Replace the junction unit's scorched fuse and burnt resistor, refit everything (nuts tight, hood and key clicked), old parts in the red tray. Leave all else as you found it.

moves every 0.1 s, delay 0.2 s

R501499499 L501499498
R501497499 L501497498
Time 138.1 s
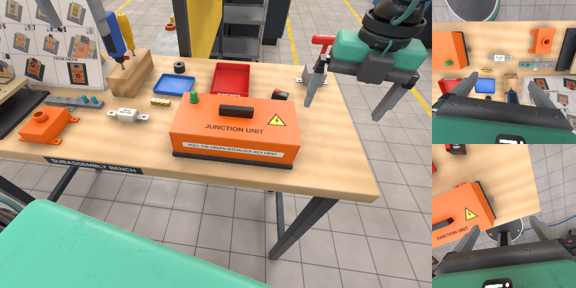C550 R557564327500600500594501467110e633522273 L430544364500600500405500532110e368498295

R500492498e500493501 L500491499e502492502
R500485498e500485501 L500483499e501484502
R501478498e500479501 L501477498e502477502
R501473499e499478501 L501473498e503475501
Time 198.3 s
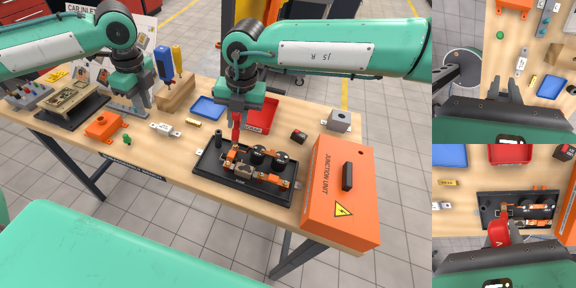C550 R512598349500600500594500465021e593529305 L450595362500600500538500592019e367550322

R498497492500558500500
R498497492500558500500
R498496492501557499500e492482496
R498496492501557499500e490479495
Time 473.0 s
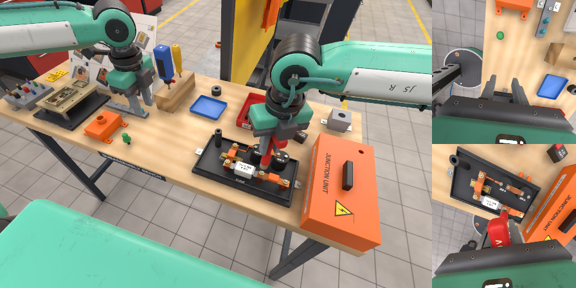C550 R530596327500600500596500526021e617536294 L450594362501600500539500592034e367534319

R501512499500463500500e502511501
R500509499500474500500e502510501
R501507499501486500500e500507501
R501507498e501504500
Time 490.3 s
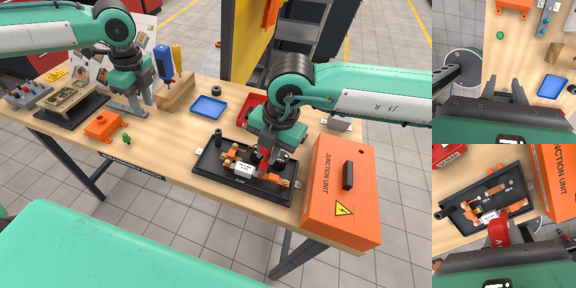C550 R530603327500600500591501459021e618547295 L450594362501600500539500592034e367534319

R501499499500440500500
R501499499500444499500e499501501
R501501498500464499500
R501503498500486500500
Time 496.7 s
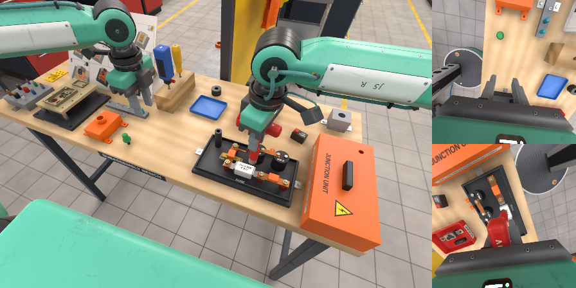C550 R522594331500600500451500413021e610543300 L450594362501600500539500592034e367534319

R491497503500441500500
R490497503500441500500
R490498502500441500500
R491497502500441500500
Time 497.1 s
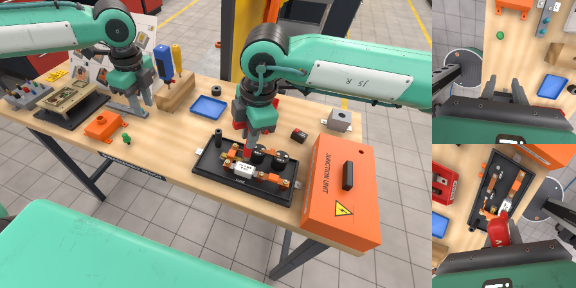C550 R518594333500600500534500406021e606545302 L450594362501600500539500592034e367534319

R490497502500441500500
R490497503500441500500
R491497503500441500500
R491497502500441500500
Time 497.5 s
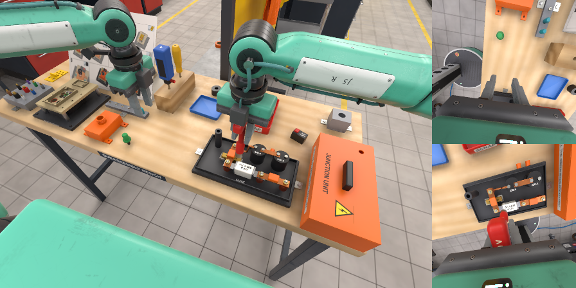C550 R513593334500600500594500465021e602547305 L450594362501600500539500592034e367534319

R491497502500441500500
R491498502500445500500
R493498502501456500500
R496498501501470500500
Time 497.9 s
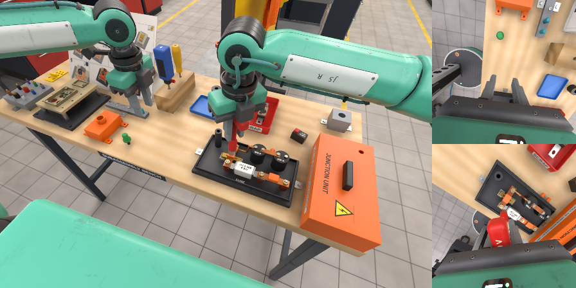C550 R509592336500600499588500548021e597548307 L450594362501600500539500592034e367534319

R498498499500485500500
R500498498500496500500
hold
hold
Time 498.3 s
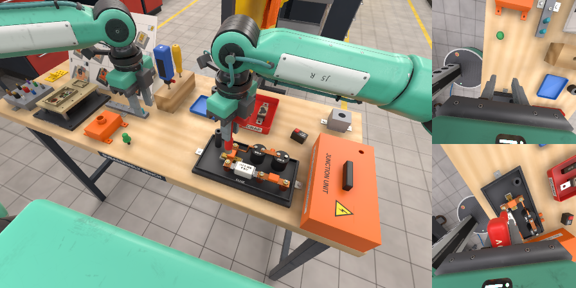C550 R507592337500600500565500576021e595549308 L450594362501600500539500592034e367534319

R501505499
R501512499
R501518498
R501519498500501500500
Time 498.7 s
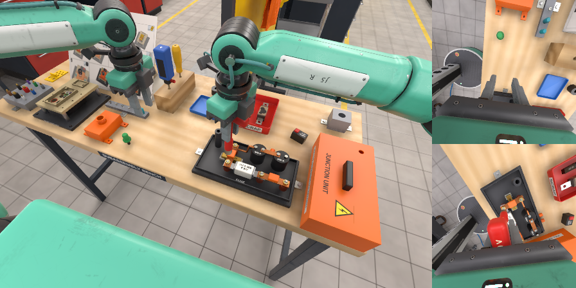C550 R507594337500600500565500576021e595549308 L450594362501600500539500592034e367534319

R501517498
R501514498
R501511498
R500507498
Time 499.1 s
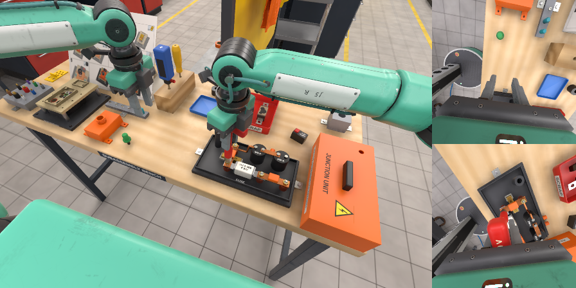C550 R508602336500600500566500575021e595554308 L450594362501600500539500592034e367534319

R500503499
hold
hold
hold
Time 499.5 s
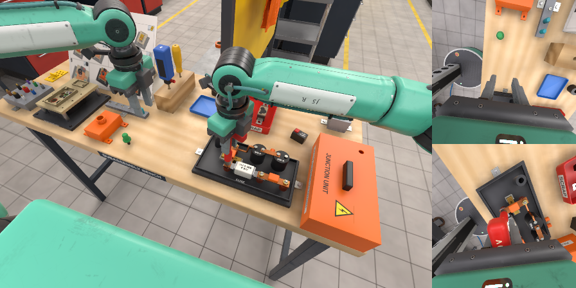C550 R507605336500600500566500575021e596556308 L450594362501600500539500592034e367534319

R501499498500524501500
R500499498500547501500
R500499498500556500500
R499499498500557500500
R499499498500558500500
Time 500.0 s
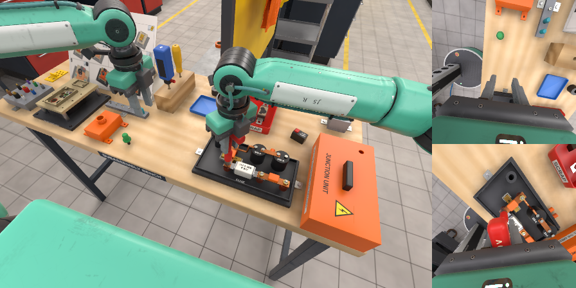C550 R507605336500600500587500550021e596556308 L450594362501600500539500592034e367534319

R500499498500557500500
R500499498500557500500
R500499499500557501500
R500499499500557500500
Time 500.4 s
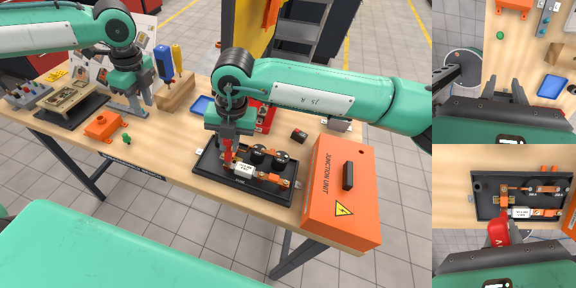C550 R507605336500600500595500469021e595556308 L450594362501600500539500592034e367534319

R500499499500558500500
R500499499500558500500
R500499499500558501500e500499500
R500499499500557501500
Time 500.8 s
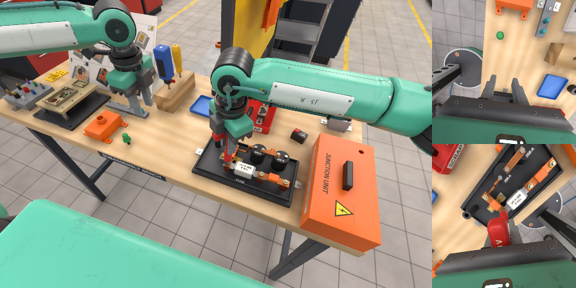C550 R507605337500600500541500409021e595557308 L450594362501600500539500592034e367534319

R500499499500557500500
R500499499499557500500
R501499499499558501500
R501498499500558501500
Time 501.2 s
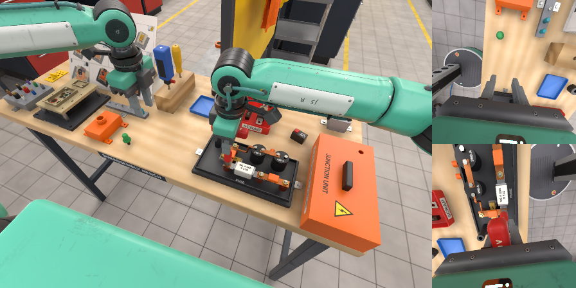C550 R506606337500600500459500409021e595556308 L450595362501600500539500592034e367534319

R501498499500557500500
R501499499500557500500
R501499498500558500500
R501499498500558501500
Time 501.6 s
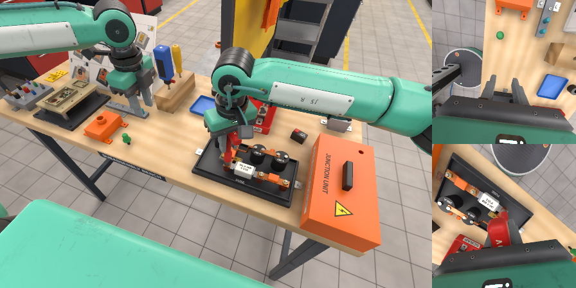C550 R507605337500600500402500480021e595557308 L450595361501600500539500592034e367534319

R501499498500557501500
R501499498500557500500
R501499498500557500500
R501499498500558500500
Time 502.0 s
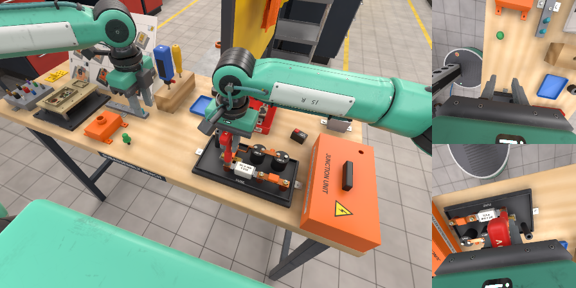C550 R507606337500600500420499559021e595557308 L450595362501600500539500592034e367534319

R501498498500554501500e500499500
R501493498500534501500
R501488498500509501500
R500490499500478500500
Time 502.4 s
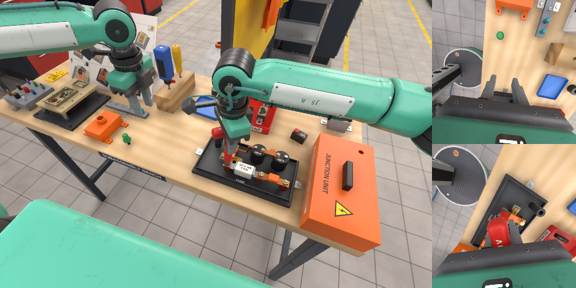C550 R508605337500600500485500599021e596556308 L450595362501600500539500592034e367534319

R500495499500453500500
R500498500500441500500
R500499500501440500500
R499499499501440500500
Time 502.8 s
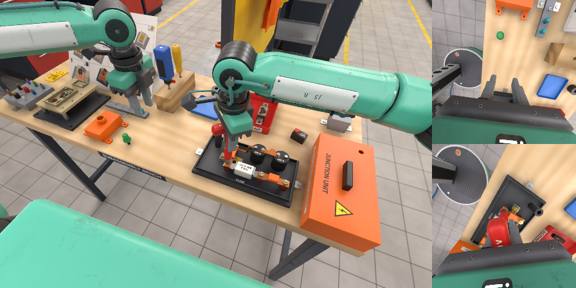C550 R507603337500600500457500590021e596555308 L450594362501600500539500592034e367534319

R499499498500439500500
R500498498500439500500
R500498499500439500500
R500499499500439500500
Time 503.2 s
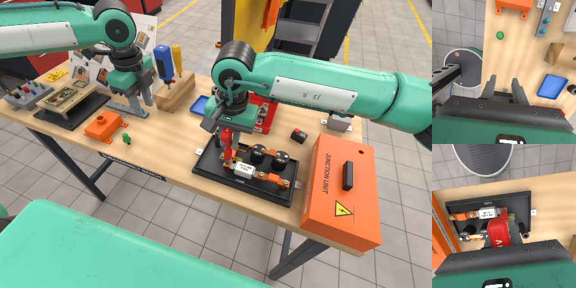C550 R507603337500600500403500524021e595555308 L450594362501600500539500592034e367534319

R499499498500439500500
R500499497500440501500
R500498497500440501500
R501498497500439500500
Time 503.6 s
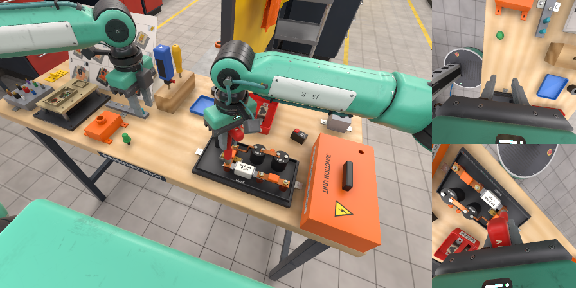C550 R507603337500600500421500439021e595555308 L450595362501600500539500592034e367534319

R500499498500439500500
R501499498500439500500
R501499498500439500500
R502498497500439500500
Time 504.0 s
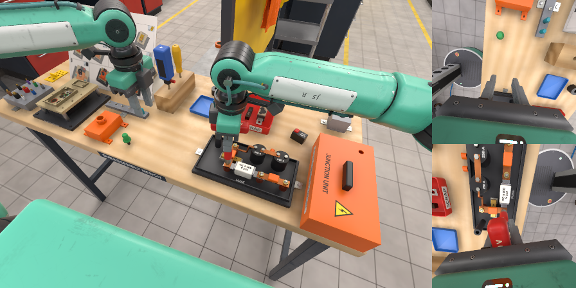C550 R506603337500600500497500400021e595555308 L450594362501600500539500592034e367534319

R502498497500439500500
R502498498500439500500
R501499499500439500500
R501499499500440500500
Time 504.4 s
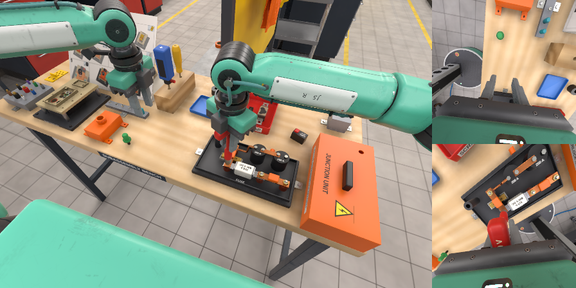C550 R507603336500600500576500435021e595555308 L450594362501600500539500592034e367534319

R502499499500440500500
R502499499500439500500
R502499499500443500500
R501501499500464500500
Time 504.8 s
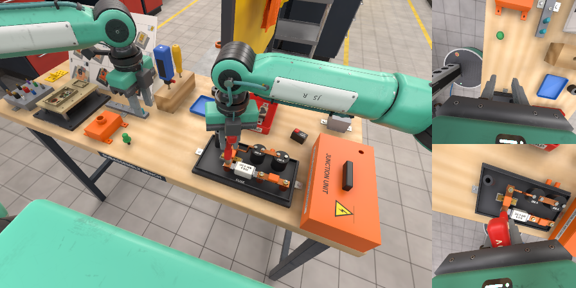C550 R507603336500600500598500517021e596555308 L450595362501600500539500592034e367534319

R501503499500486500500
R500505498
R500505498
R501503498
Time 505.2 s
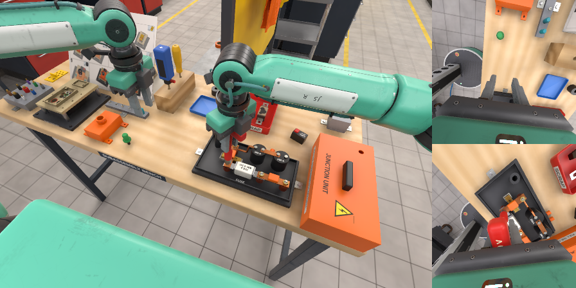C550 R508604336500600500575500566021e596555308 L450594362501600500539500592034e367534319

hold
hold
hold
R500499498500524500500
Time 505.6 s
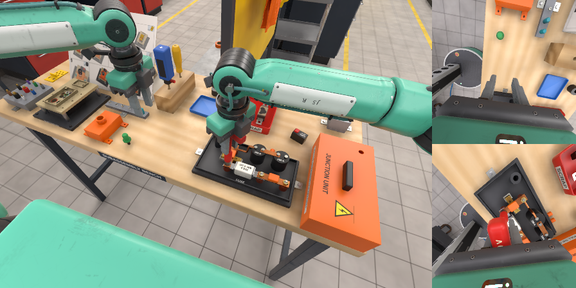C550 R508605336500600500575500566021e596556307 L450595362501600500539500592034e367534319

R499499498500549500500
R499499498500560500500
R499499498500561500500
R499499498500561501500
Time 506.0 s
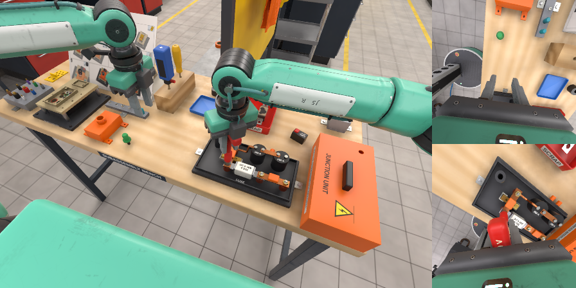C550 R507605336500600500596500527021e595556308 L450594362501600500539500592034e367534319

R500499499500561501500
R500499499500561501500
R499499499500561500500e500505500
R499499499500561500500
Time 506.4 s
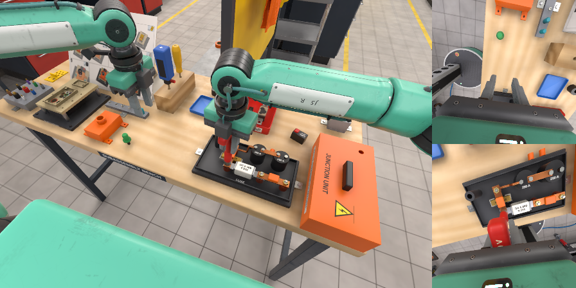C550 R507606336500600500581500442021e595557308 L450594362501600500539500592034e367534319

R500499499500560500500
R500499499500560501500
R500499499500561501500
R501499499500561500500
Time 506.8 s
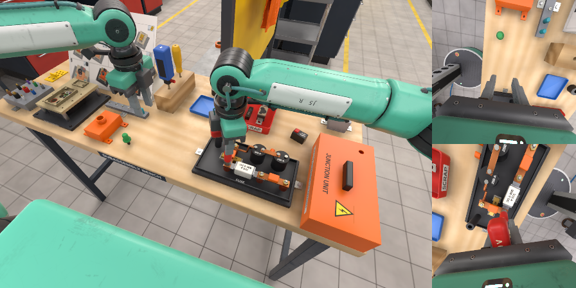C550 R507606337500600500507500400021e595558308 L450594362501600500539500592034e367534319

R501499499500561500500
R501499499500561500500
R501499499500561500500
R501499499500561500500
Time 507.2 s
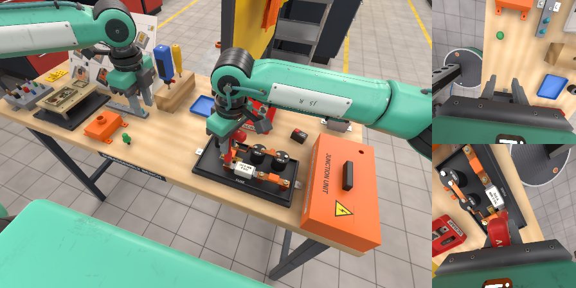C550 R507606337500600500426500432021e595558308 L450594362501600500539500592034e367534319

R501499499500561501500
R501499498500561501500
R501499498500561501500
R501499498500561500500
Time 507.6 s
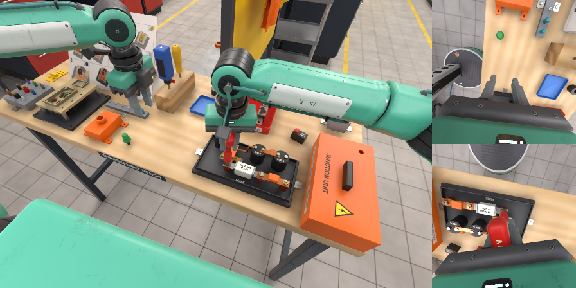C550 R507606337500600500401500515021e595559308 L450594362501600500539500592034e367534319

R501499498500561500500
R501499498500561500500
R501498497500556501500
R501493498500536501500
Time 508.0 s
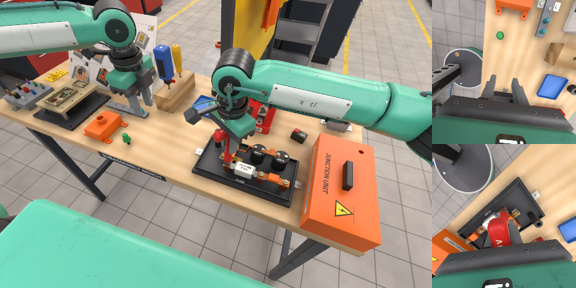C550 R507606337500600500449500586021e595560308 L450594362501600500539500592034e367534319

R500488498500510501500
R500490499500478500500
R500496499500453500500
R500499500500441500500
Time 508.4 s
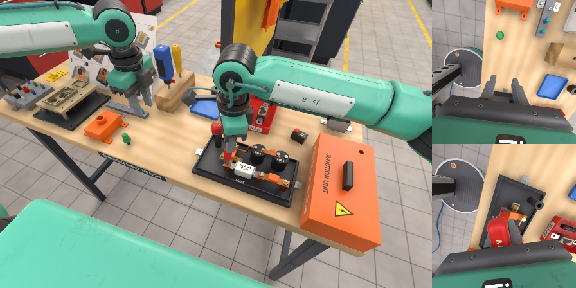C550 R507603337499600500484500599021e595559308 L450594362501600500539500592034e367534319

R500498500500439500500
R500498499501439500500
R500498499501440500500
R500499499500440500500
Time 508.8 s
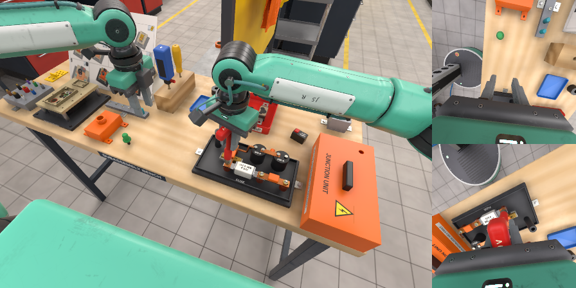C550 R507603337500600500416500554021e595558308 L450594362501600500539500592034e367534319

R499499498500439500500e497503501
R499499498500439501500
R500498498500439501500
R501498498500439500500
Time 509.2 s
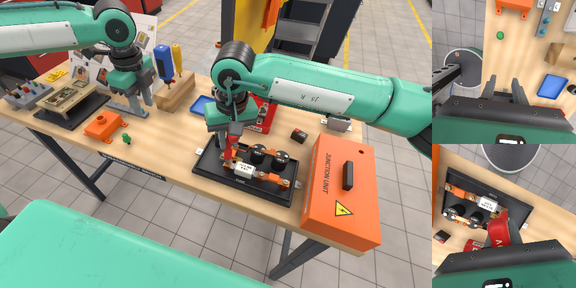C550 R507603337500600500405500469021e595558308 L450594362501600500539500592034e367534319

R500499497501439500500
R500499497500439500500
R501499498500440500500
R501498498500440500500
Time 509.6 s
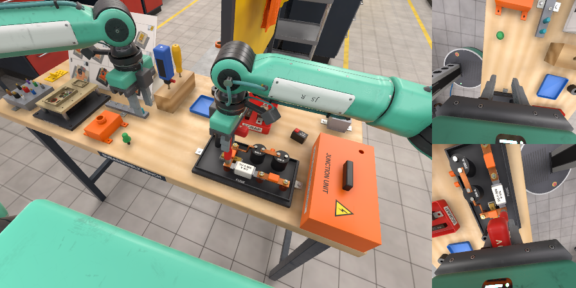C550 R506603337499600500465500406021e595558308 L450594362501600500539500592034e367534319

R501498498500439500500
R501499497500439500500
R501499497500439500500
R502499498500439500500
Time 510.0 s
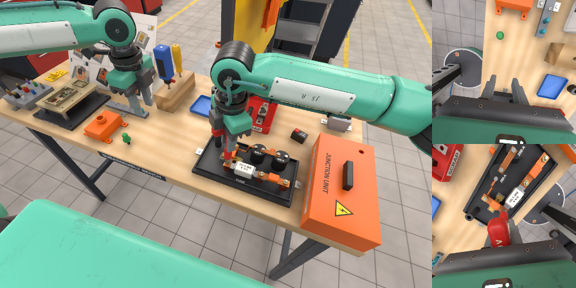C550 R507603337500600500550500413021e595557308 L450594362501600500539500592034e367534319

R502499499500439500500
R502499499500439500500
R502498499500439500500
R502498499500439500500
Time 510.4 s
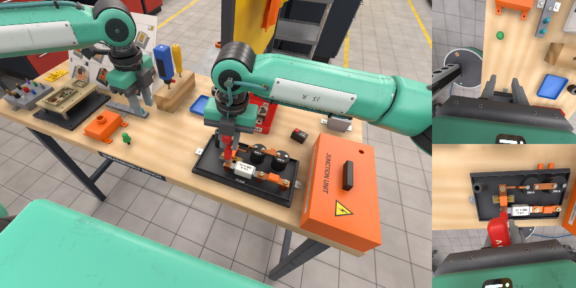C550 R507603336500600500599500485021e595557308 L450594362501600500539500592034e367534319

R502499499500443500500
R501501499500464500500
R501503498
R500505498501498500500
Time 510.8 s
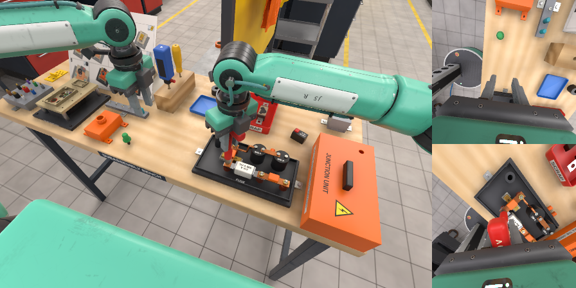C550 R508603336500600500578500563021e596556308 L450594362501600500539500592034e367534319

R500506498
hold
R501500499
hold
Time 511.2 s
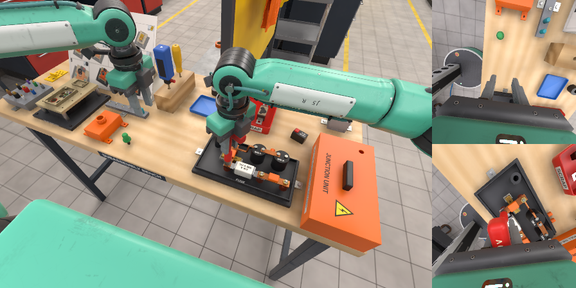C550 R507605336500600500575500566021e596557308 L450594362501600500539500592034e367534319

hold
R500499498500524500500
R499499498500549500500
R499499498500560500500
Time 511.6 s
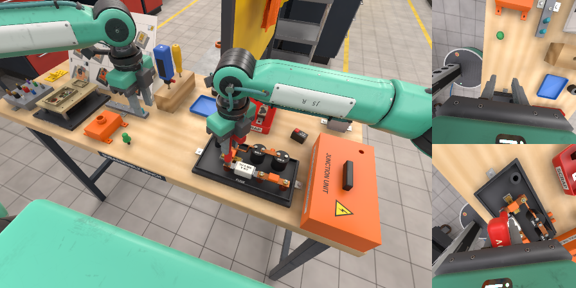C550 R508605336500600500577500564021e596558307 L450594362501600500539500592034e367534319

R499499498500560501500e499507500
R499499498500561501500
R499499499500561501500
R499499499500561501500
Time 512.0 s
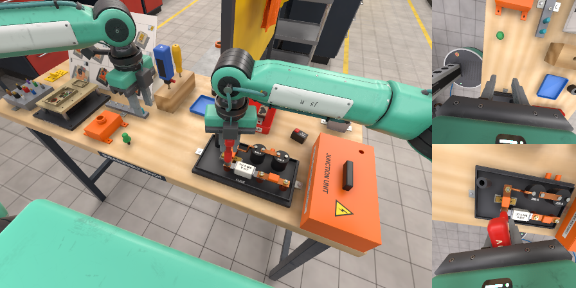C550 R507606336500600500599500483021e595559308 L450594362501600500539500592034e367534319

R500499499500561501500
R500499499500561501500
R500499499500561500500
R500499499500561500500
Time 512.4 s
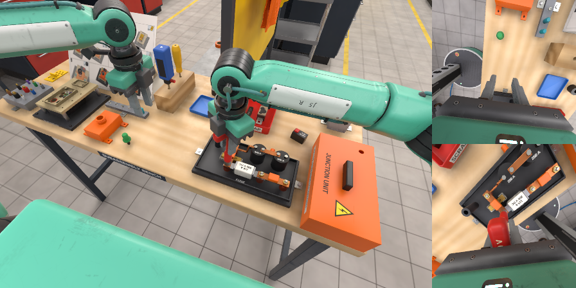C550 R507606336500600500549500413021e595560308 L450594362501600500539500592034e367534319

R500499499500561500500
R500499499500561501500
R501499499500560501500
R501499499500560501500
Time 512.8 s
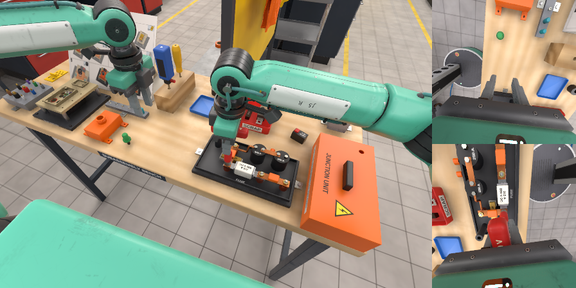C550 R507606337500600500463500407021e595561308 L450594362501600500539500592034e367534319

R501499499500561500500
R501499499499561500500
R501498499500561501500
R501498498500561501500
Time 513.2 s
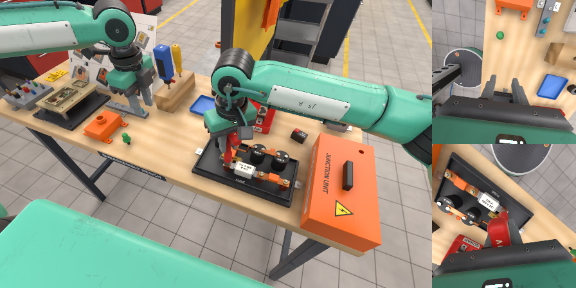C550 R507606337500600500402500481021e595562308 L450594362501600500539500592034e367534319

R501498498500561501500
R501499498500561500500
R501499498500561500500
R501499498500561501500e500509499
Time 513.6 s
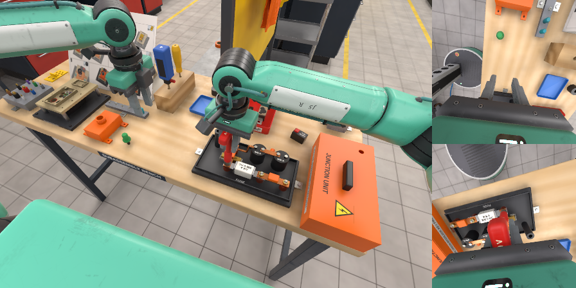C550 R507606337500600500417500556021e595563307 L450594362501600500539500592034e367534319

R501498498500557501500
R501493498500536501500
R500489498500510500500
R500490499500478500500
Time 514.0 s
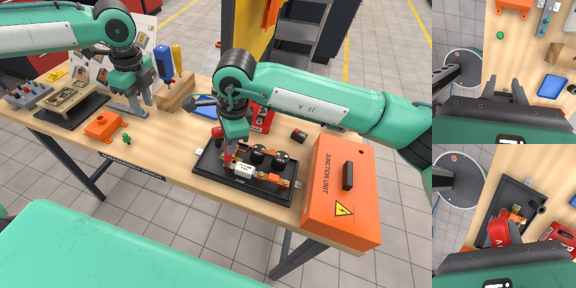C550 R508605337500600500488500599021e595565307 L450594362501600500539500592034e367534319

R500495500500453500500
R500498500500441500500
R500499499500439500500
R500499499500439501500
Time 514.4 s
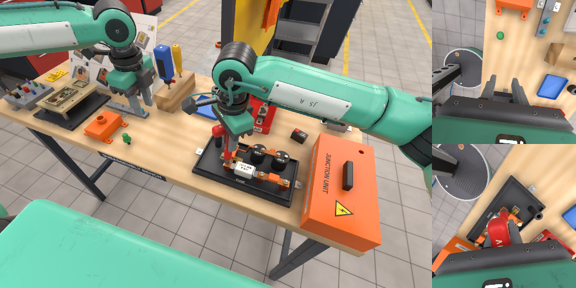C550 R507603337500600500447500585021e595563308 L450594362501600500539500592034e367534319

R500499499500440501500
R500499499501440500500
R499499498501439500500
R499498498500439500500
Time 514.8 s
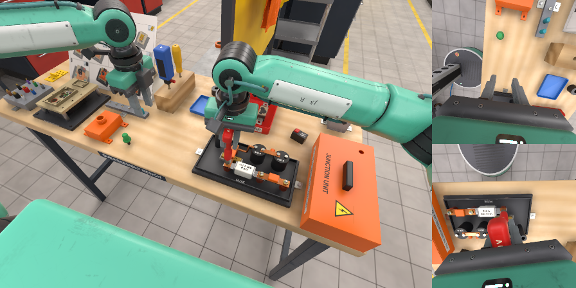C550 R507603337499600500401499513021e595562308 L450594362501600500539500592034e367534319

R500498498500439500500e500501500
R500498498500439500500
R500499497500439500500
R500498497500440500500
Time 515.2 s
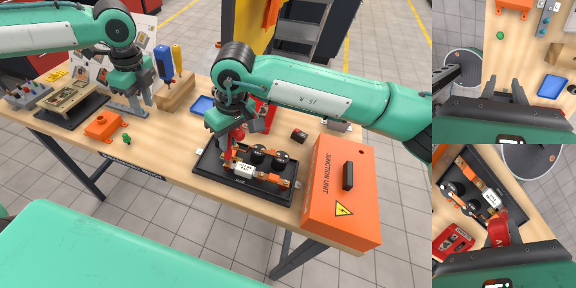C550 R507603337500600500428500431021e594561308 L450594362501600500539500592034e367534319

R501499497500440501500
R501499498500439501500
R501499498500439500500
R501499498500439500500
